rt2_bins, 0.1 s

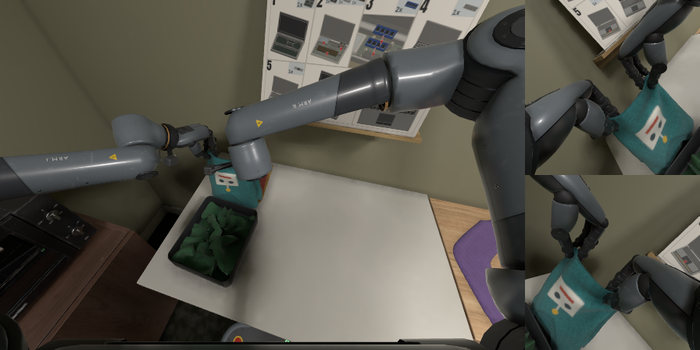R 555 55 222, 29 4 -95, 95 8 30, 1, tips 20 35 124, 24 54 126, 6 52 125, -13 48 121. L 579 159 229, 21 -20 -96, -74 60 -29, 2, tips 12 -35 124, 24 -52 125, 6 -54 127, -13 -48 122. Base. Head 0 49. Camera 128 0 641, 66 0 -75, 0 -100 0

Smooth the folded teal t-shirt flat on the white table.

0 132 127 125 127 124 128 255 128 128 128 128 128 128 128 128 128 128 128 128 131 127 125 126 124 127 255 128 128 128 128 128 128 128 128 128 128 128 128 128 128 128 128 128
